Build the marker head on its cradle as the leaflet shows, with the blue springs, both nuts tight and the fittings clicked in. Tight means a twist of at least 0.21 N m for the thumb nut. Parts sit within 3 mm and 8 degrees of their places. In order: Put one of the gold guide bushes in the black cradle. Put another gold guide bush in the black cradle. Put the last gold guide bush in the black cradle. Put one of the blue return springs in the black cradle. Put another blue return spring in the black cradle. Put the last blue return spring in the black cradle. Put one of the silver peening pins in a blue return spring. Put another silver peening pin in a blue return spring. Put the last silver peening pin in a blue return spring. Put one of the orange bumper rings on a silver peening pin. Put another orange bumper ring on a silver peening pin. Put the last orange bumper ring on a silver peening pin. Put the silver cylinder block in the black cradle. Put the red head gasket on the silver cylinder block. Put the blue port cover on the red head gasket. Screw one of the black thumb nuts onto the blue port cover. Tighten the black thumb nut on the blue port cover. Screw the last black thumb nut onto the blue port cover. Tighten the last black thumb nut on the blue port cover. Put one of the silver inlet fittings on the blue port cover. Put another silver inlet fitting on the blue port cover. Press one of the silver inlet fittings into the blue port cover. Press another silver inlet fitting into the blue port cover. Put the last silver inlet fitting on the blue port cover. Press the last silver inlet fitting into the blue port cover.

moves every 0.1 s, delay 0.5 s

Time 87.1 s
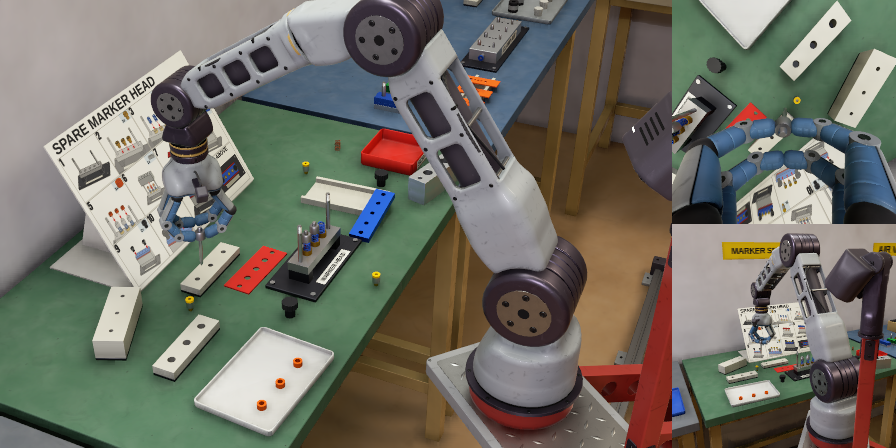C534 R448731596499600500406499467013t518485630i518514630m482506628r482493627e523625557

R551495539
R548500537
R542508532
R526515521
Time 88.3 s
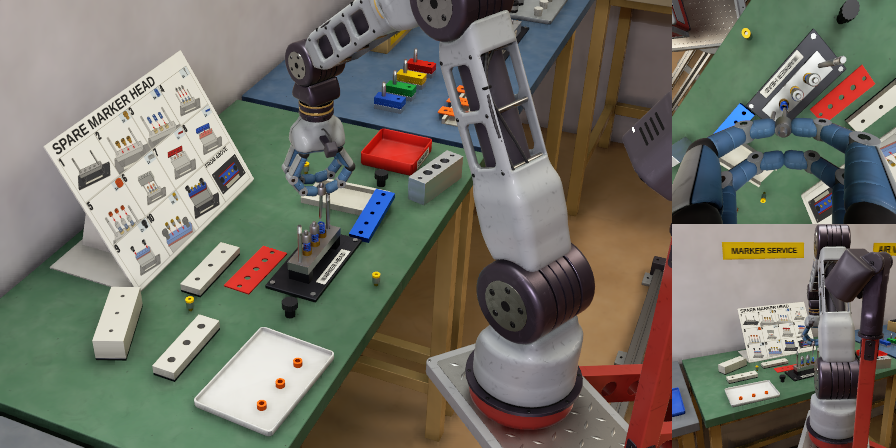C534 R493735629500600500406500467013t518485630i518514630m482506628r482493627e543620568

R499503500503500496500
R499509500
R500515500
R501520500
R500520500
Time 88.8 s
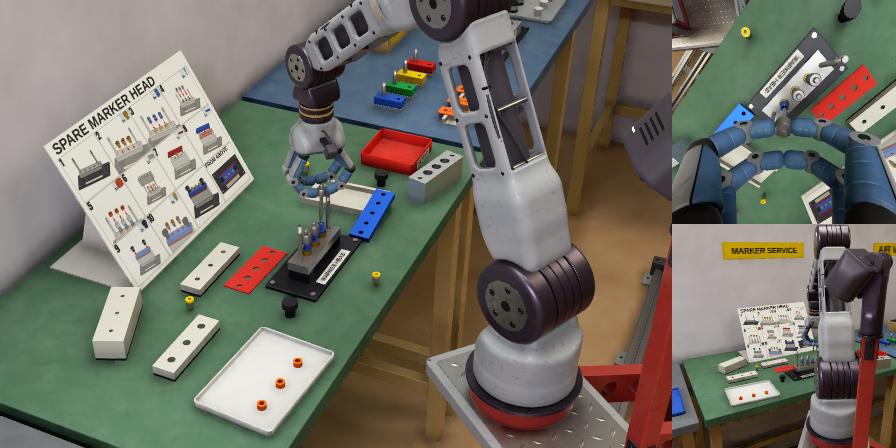C534 R493735630500600500406500467013t518485630i518514630m482506628r482493627e542621568

R500519500
R500518500
R500516500
R500512500
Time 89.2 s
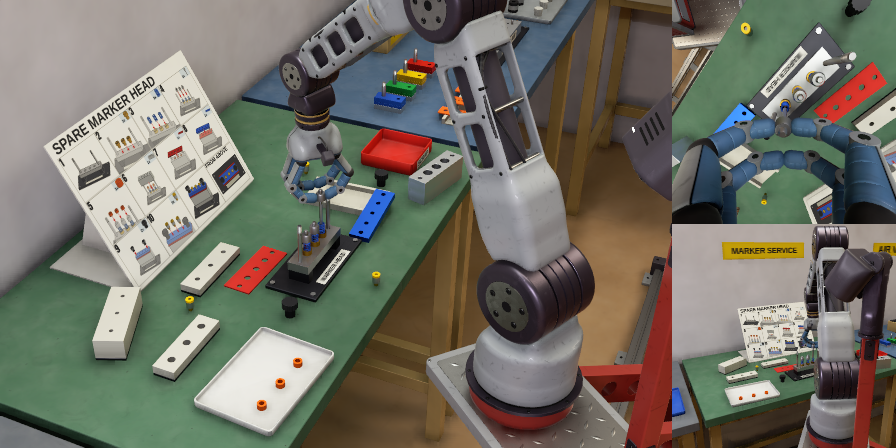C534 R492740630503600503406504467013t518485630i518514630m482506628r482493627e540622570

R500507500
hold
hold
hold
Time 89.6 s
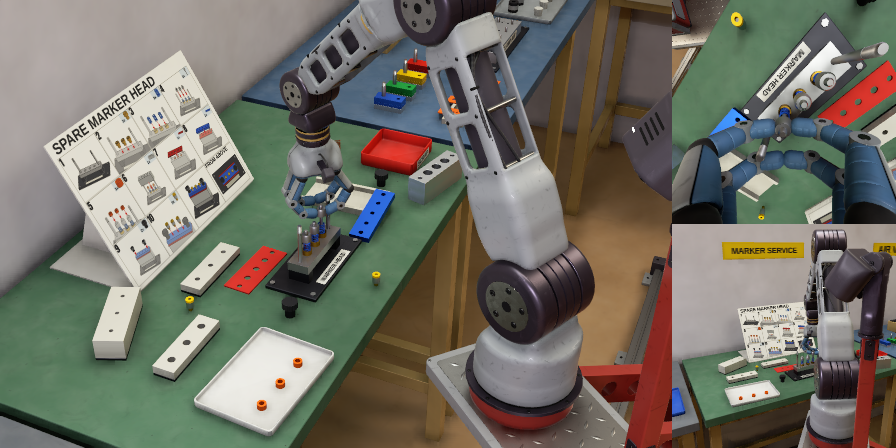C534 R492748630503600503406504467013t518485630i518514630m482506628r482493627e537624573

R501500500500502499500t500503498i500495498m500499499
R501500500500503499500t500500499i500499500m500499500r500501500
R500500500500501500500t500499500i500501500m500501500r500499500
R499499500500498500500
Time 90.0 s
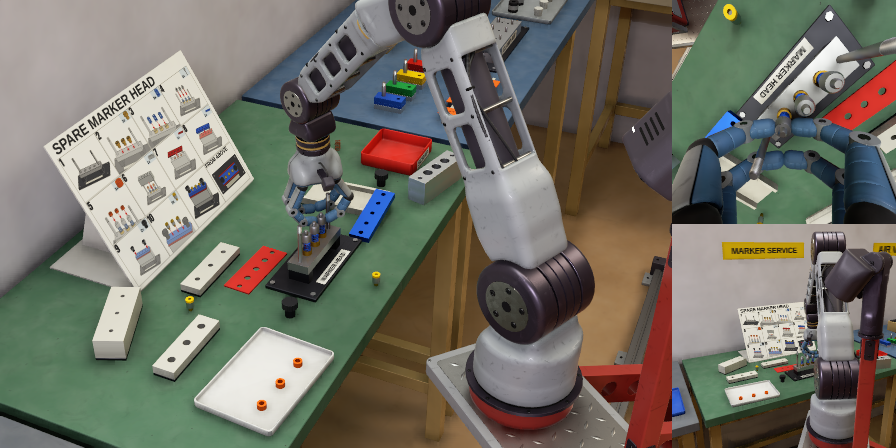C534 R492750630503600503406504467013t518485630i518514630m482506628r482493627e536625574

R499500500500496500500t500499500i500501500m500502500r500498500
R499498500500496500500m500502500r500498500
R500490500500499500500t500495500i500505499m500505500r500495500
R501479500500502500500m500510502r500492502
R500465500t500498500m500509502r500492502
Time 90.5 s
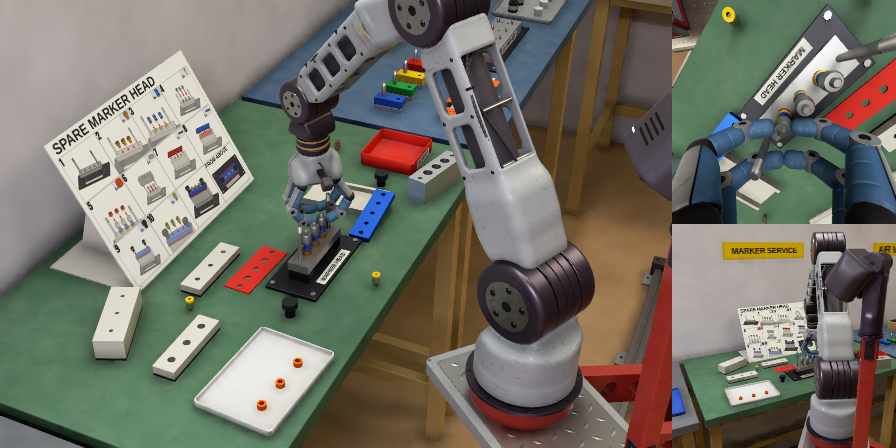C534 R493750630504600503405504468015t518484630i518515631m482507628r482492628e536625574

R499455497i500501500m500507502r500494502
R496458481500498500500t500501500i500499500
R493473462499496500500r500498501
R490494447499494500500
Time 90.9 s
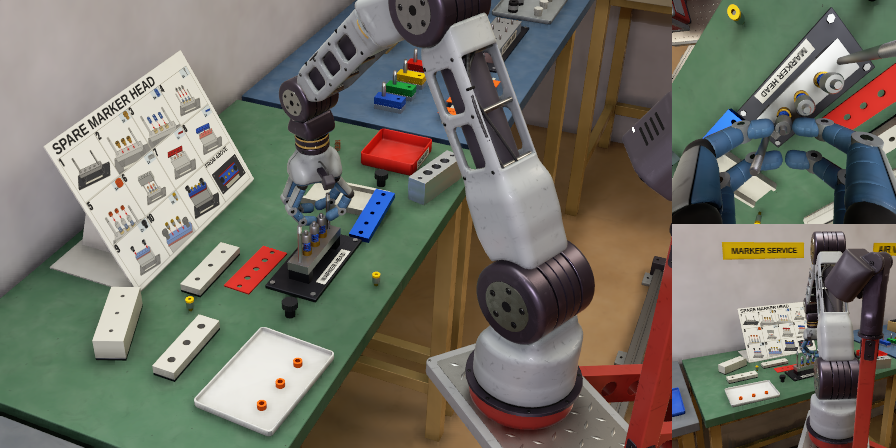C534 R492747630504600503406505465021t518481630i518518631m482510628r482488628e538624572

R489511440499493501500
R488519437499493501500
R488520437499493501500
R488520437499493501500
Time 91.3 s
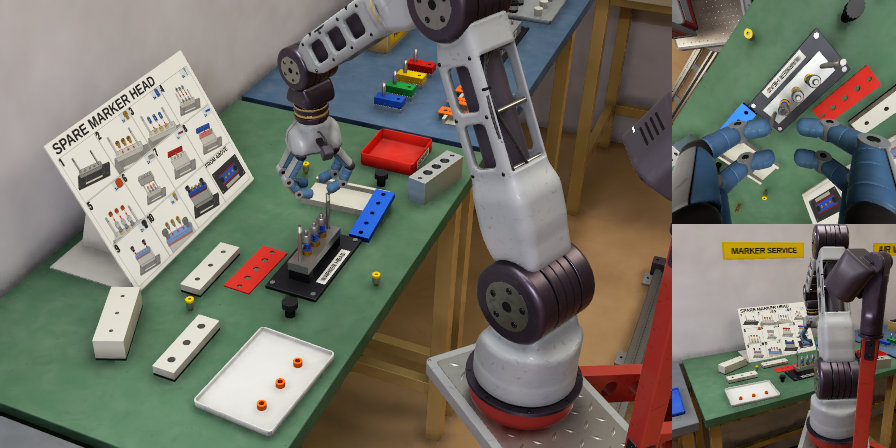C534 R491731625504600503406504465024t518480630i518520630m482518630r482482630e544618562

R488520436498493501500
R488520437498492501500
R488521437499492501500
R488521437499493501500
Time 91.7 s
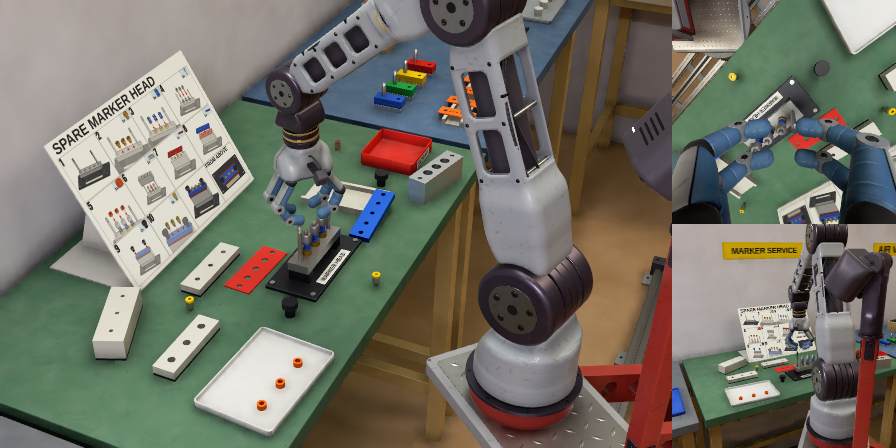C534 R486735600502600502410503456023t518480630i518519630m482519630r482481630e545615552

R488521437498493500500
R489522441498493500500
R490524447498494501500
R493523465499496501500
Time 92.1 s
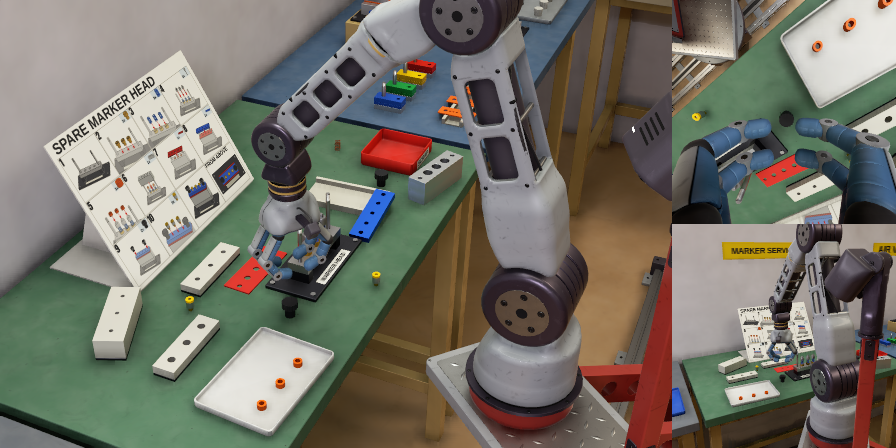C534 R481744574501600502415502447023t518480630i518519630m482519630r482481630e542615544

R496521483
R498515495
R499509498
hold
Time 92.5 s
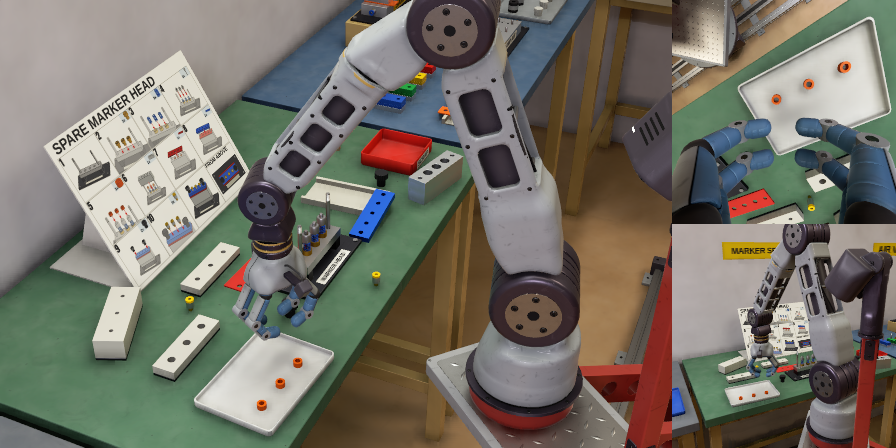C534 R476753548501600501421502438023t518480630i518519630m482519630r482481630e534617537

R500501500
hold
hold
R500508500
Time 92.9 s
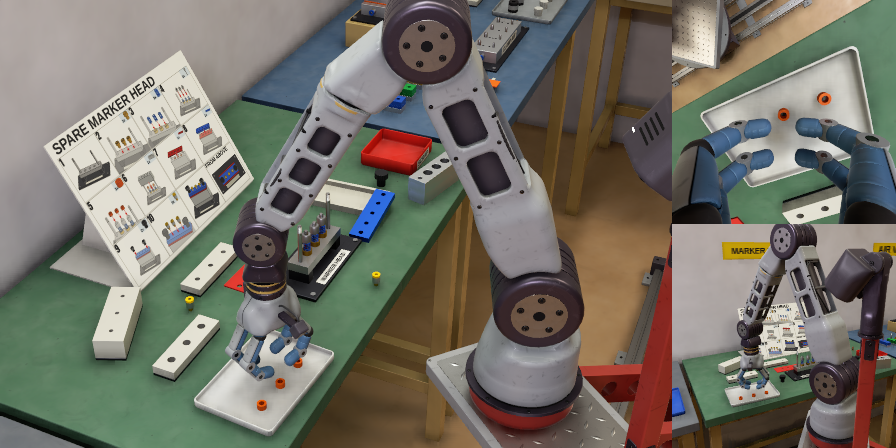C534 R475760541501600501423501437023t518480630i518519630m482519630r482481630e528620536

R501516501499500500500
R501518501
R501514501
R500509500
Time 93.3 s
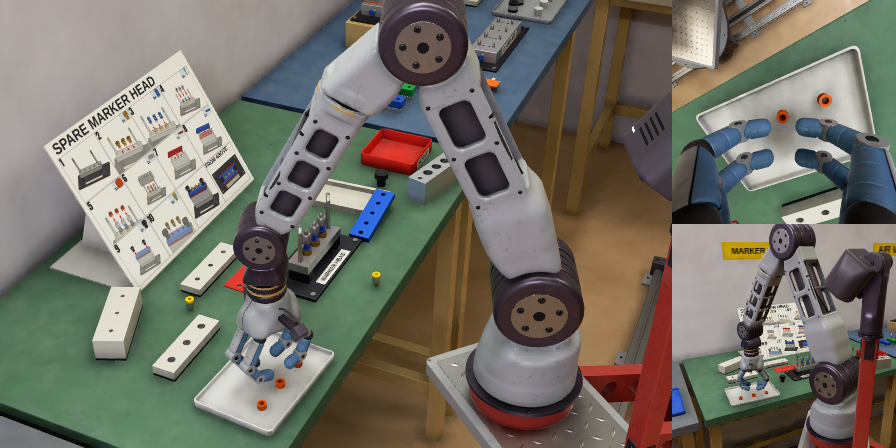C534 R475761541500600500423500437023t518480630i518519630m482519630r482481630e527620536

hold
hold
hold
Rt500504500i500497500m500497500r500503500
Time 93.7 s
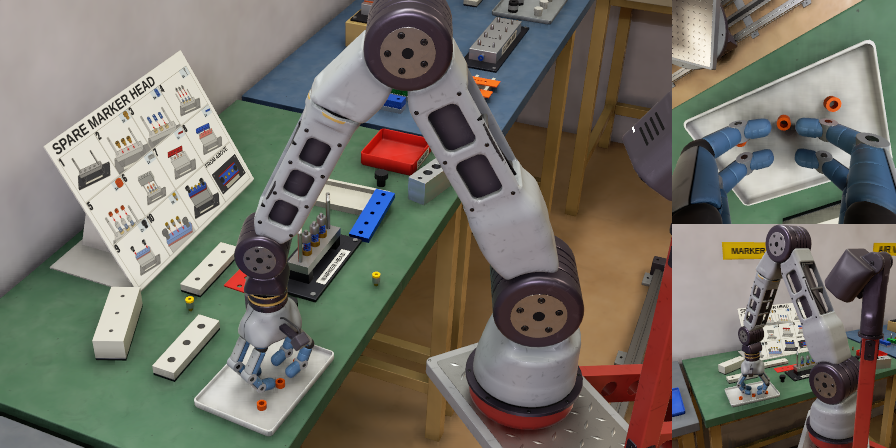C534 R475767541500600499423500437023t518480630i518519630m482519630r482481630e522622537

Rt500505500i500496500m500496500r500505500
Rt500505500i500496500m500496500
Rt500503500i500496500m500496500r500505500
Rt500503500i500496500m500496500r500505500
Rt500503500i500495500m500496500r500505500
Rt500499500i500499500m500499500r500501500
